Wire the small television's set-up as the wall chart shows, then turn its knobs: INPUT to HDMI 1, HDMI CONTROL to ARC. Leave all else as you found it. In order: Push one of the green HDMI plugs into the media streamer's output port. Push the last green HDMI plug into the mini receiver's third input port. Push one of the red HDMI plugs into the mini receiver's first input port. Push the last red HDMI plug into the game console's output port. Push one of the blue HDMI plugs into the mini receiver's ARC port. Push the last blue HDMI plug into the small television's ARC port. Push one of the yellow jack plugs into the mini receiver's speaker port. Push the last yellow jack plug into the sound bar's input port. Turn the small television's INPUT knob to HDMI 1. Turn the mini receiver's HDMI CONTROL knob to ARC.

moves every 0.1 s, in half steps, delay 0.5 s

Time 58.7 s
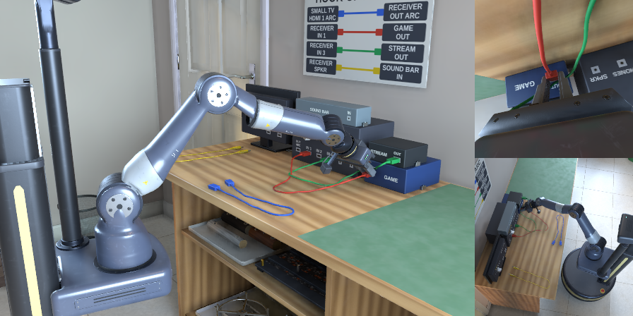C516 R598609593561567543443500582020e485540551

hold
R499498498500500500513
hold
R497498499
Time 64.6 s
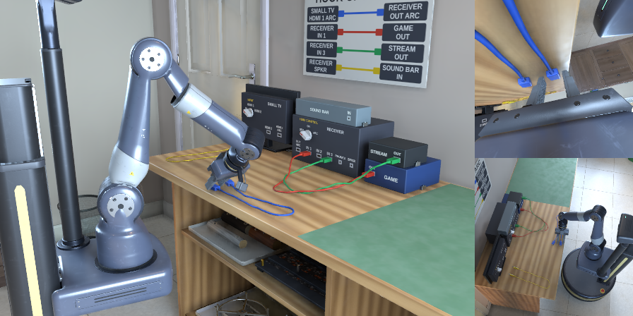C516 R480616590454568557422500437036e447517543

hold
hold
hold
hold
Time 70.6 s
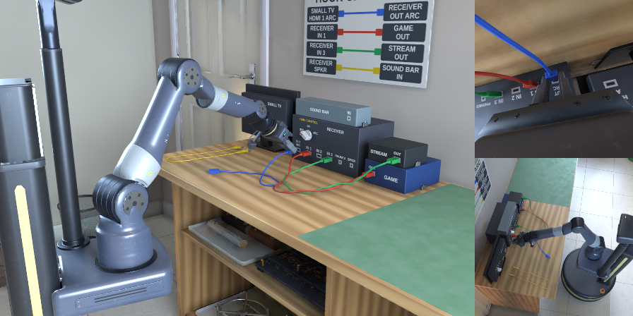C516 R547609659560568542443500582020e460532578

R528504518
R531506518504500495500
hold
hold
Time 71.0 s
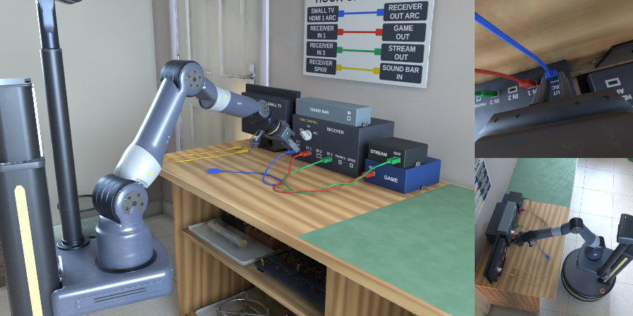C516 R549608661560569542443500582020e461534579

hold
R514502507504500495500
R506500501
R502498499
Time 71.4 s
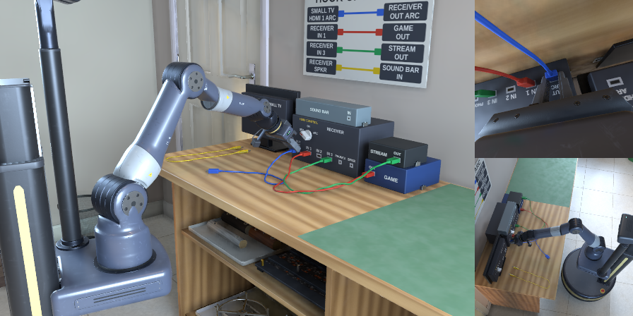C516 R551608662559569541443500582020e463535581

R499498496
hold
hold
R499498496500500500513
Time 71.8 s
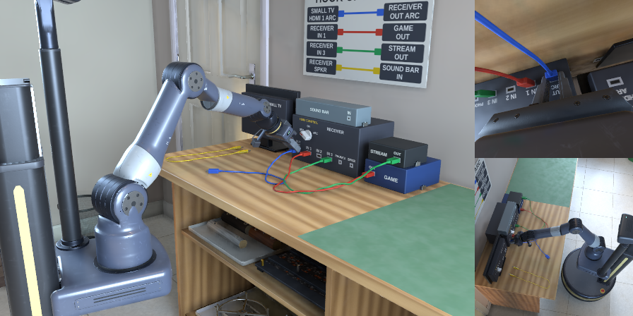C516 R551608662560569541443500582020e462535580

hold
hold
hold
hold
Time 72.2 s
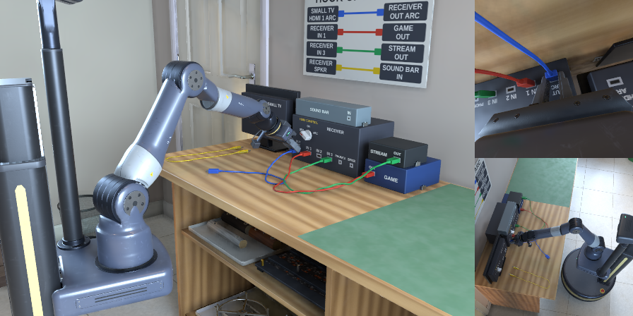C516 R551608662560568542443500582020e462534580

hold
R496496498
R494494494
R482490488500498500500
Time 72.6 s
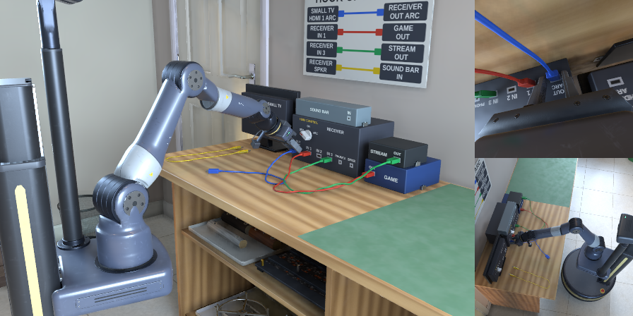C516 R551608661560568542443500582033e462534580

R471486478500496500500
R462484475500488500500
R458484475500480500507
R459490477499472503500
R462496482499466503500
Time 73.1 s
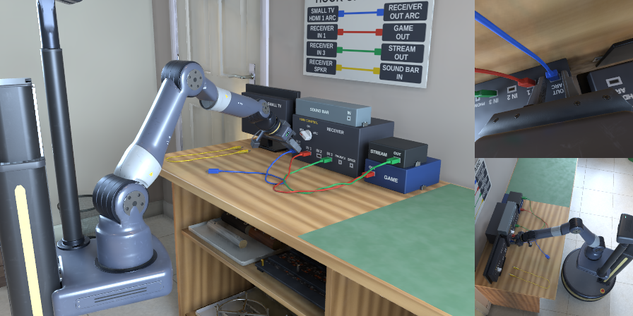C516 R550608661560568542443500582033e461534579

R464498485498462501500
R464498485498460501500
R464498485498462501500
R464498485500462500500
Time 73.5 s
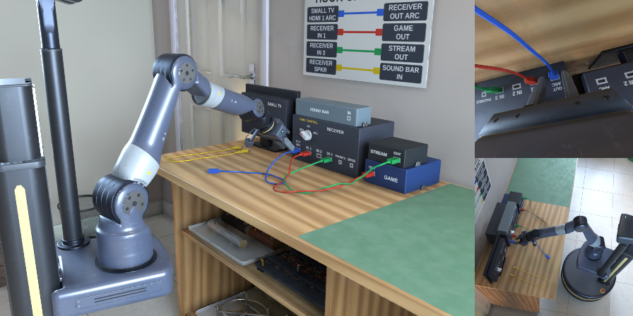C516 R542605656557568547436500577033e456528573

R464496485500460500500
R465498487500462500500
R465498487498462501500
R464498485497462499500
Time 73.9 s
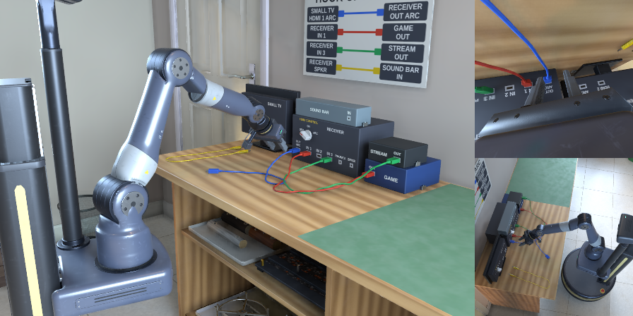C516 R535605652541569559418500557040e454525567

R465498482497462499500
R465500482498462501500
R466500484498464501500
R466500484500464500500
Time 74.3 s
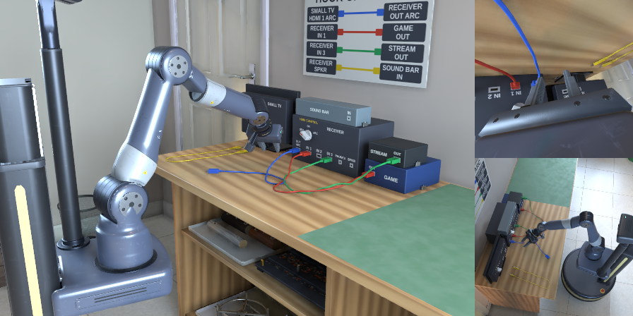C516 R527605649523569568405500532040e455524563

R465498482500462500500
R465500482497462499500
R466500484497464499500
R466498484498464501500
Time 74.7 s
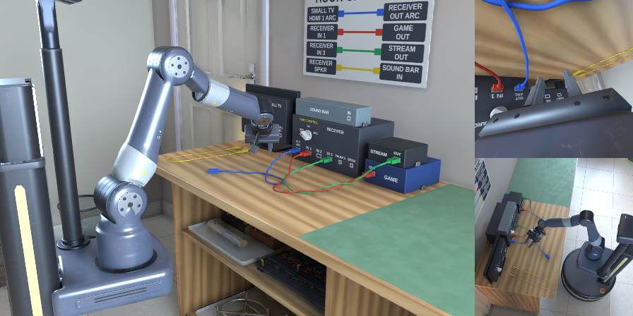C516 R519604646503571571400500504040e456524561

R465498482498462501500
R465500482499462498500
R466498484499462498500
R465498482497464499500
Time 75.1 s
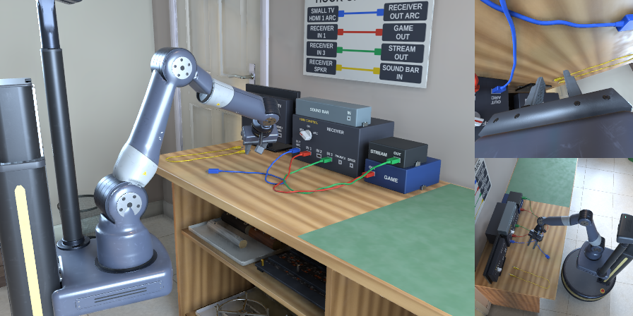C516 R512605643483571568403500475040e458524561

R465498482500464500500
R465500482500462500500
R467500483499462498500
R467498483499464498500
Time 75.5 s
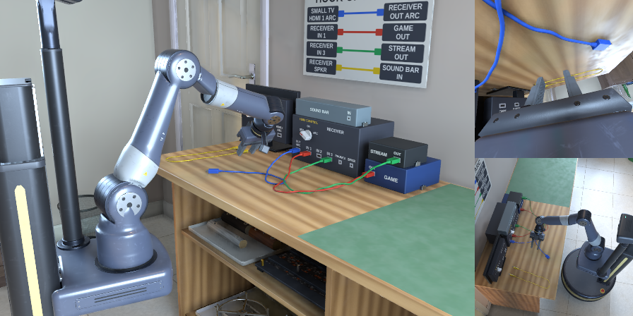C516 R504605640465572560414500449040e460526562

R465498482499464498500
R465498482499462498500
R466498481497464499500
R467500483498466501500
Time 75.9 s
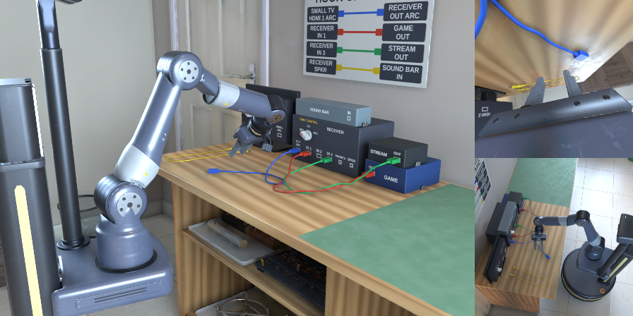C516 R496604636450573547432500427040e462527564

R474500486500470500500
R481498489500478500500
R488498493500488500500
R495498496
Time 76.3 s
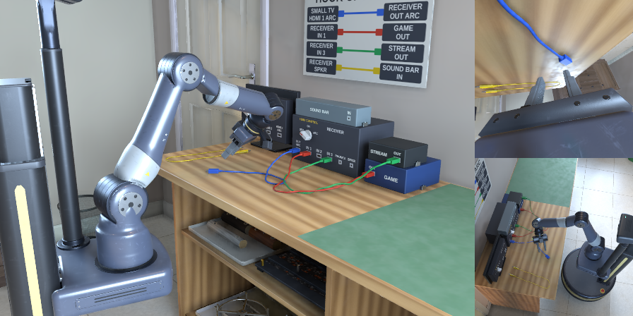C516 R489604632440574531455501411040e461528567

R498498497500498500500
hold
hold
hold
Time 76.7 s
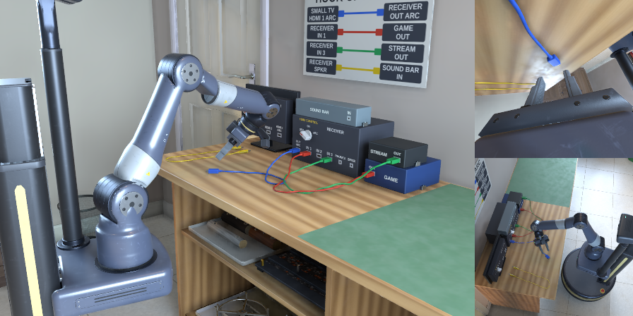C516 R483604630435574516476500403040e461529570

hold
R496506501
R490516499
R481532500502498499500
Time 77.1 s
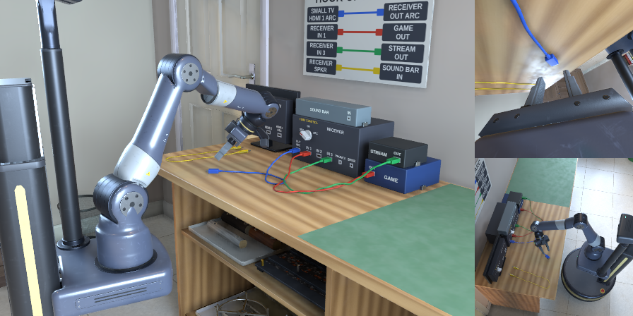C516 R483604629435574514479500402040e461529570

R478544503
R479542501
R487534502
R493522500
R494510499
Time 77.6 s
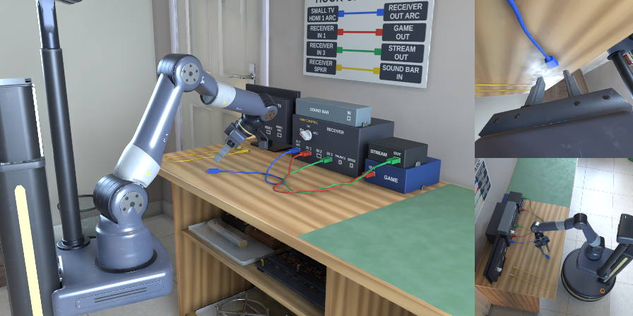C516 R481607629435574514479500402040e461529570

R497502499
hold
R501500497500500500460
hold
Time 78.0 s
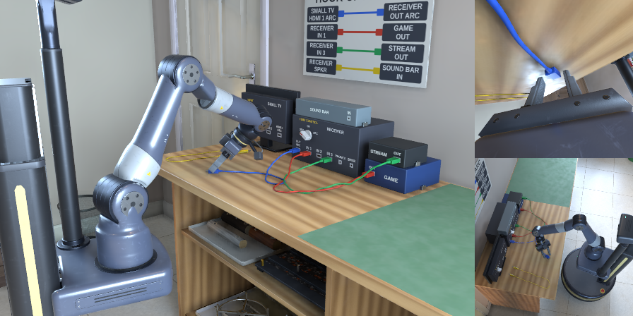C516 R477616630435574514479500402040e461530572

R499498498
hold
hold
hold
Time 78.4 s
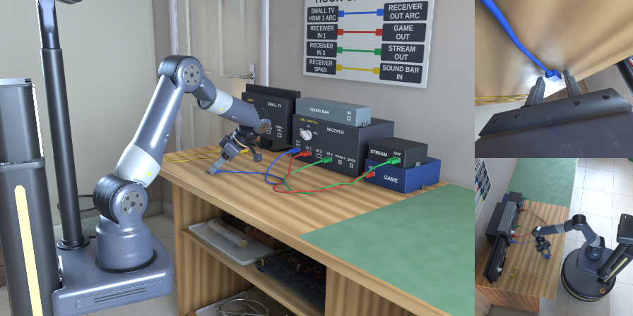C516 R477617630435574514479500402039e461530573

hold
hold
R499496498
R502490499
